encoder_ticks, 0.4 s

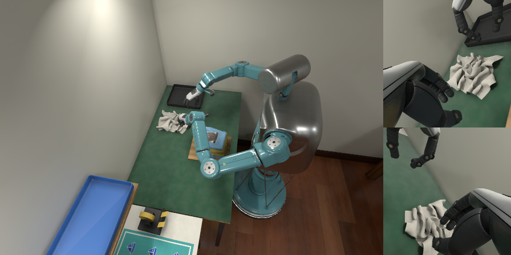R joints 75 40 -66 100 57 -62 26, 580 -130 171, 7 5 -100, 85 53 9, 26, tips 15 26 124, 21 67 126, 4 68 126. L joints 72 25 -63 100 43 -73 37, 570 44 172, 8 -4 -100, -88 47 -8, 26, tips 15 -26 124, 21 -67 125, 4 -67 125. Torso joints 282. Base. Camera 250 807 1195, 21 -58 -78, -96 -28 -5
2899,2507,1297,3191,2693,1340,2340,26,15,26,124,21,67,126,4,68,126,2869,2338,1327,3183,2536,1212,2471,26,15,-26,124,21,-67,125,4,-67,125,282,0,0,2048

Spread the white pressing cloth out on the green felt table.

2900,2508,1298,3198,2691,1337,2344,26,15,26,125,21,67,126,4,67,125,2868,2341,1328,3191,2535,1209,2474,26,15,-26,124,21,-67,125,4,-67,125,282,43,-10,1999
